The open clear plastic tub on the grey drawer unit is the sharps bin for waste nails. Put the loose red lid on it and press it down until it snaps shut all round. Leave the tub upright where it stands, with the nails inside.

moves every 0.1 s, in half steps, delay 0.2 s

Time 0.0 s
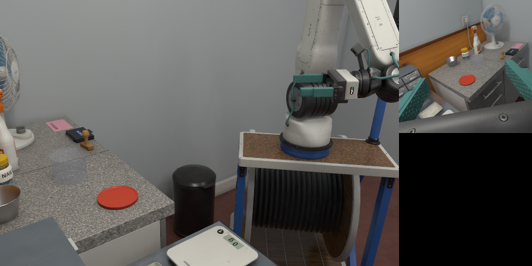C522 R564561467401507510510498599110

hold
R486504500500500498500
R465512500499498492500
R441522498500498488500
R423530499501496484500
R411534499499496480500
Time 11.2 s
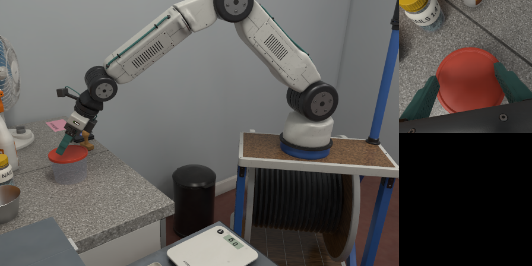C522 R402620494446584499498500600080

R500518500
R502524500
R502532500
R502536500500500498500
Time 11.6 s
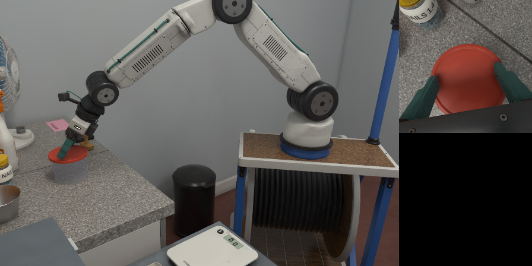C522 R402622495445584499498500600080

R502536500
R500534500
R500518500
R500500500
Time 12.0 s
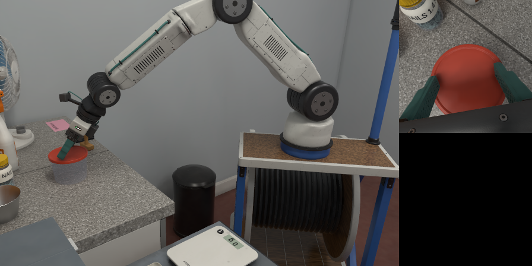C522 R402623495444583499498500600080

R498486500
R498474500
R500478500
hold
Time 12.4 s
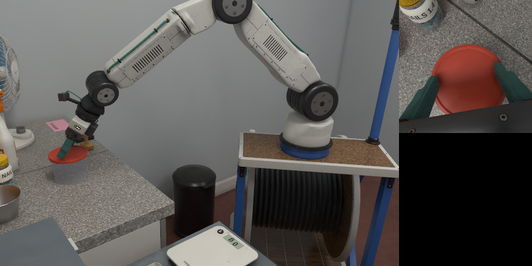C522 R402622495445584499498500600080

hold
hold
R508476501500500500517
R518452503500500500530
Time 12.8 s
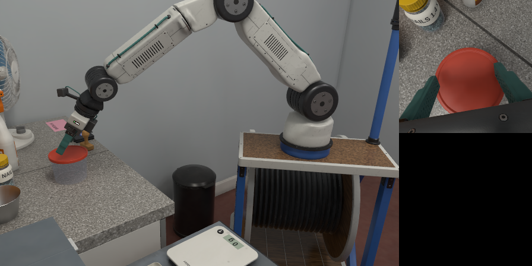C522 R402619495446584499498500600080

R537436508500500502500
R557432513
R570432516499500504500
R572446516
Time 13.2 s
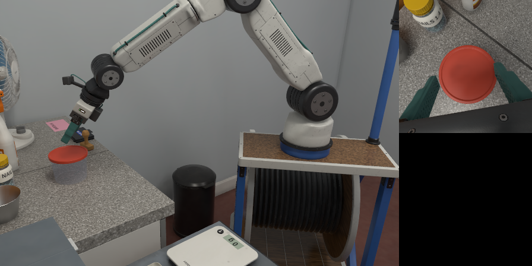C522 R408608496445583499498500600085

R561462514502500502500
R541476511
R519488505500500500500
R506496501
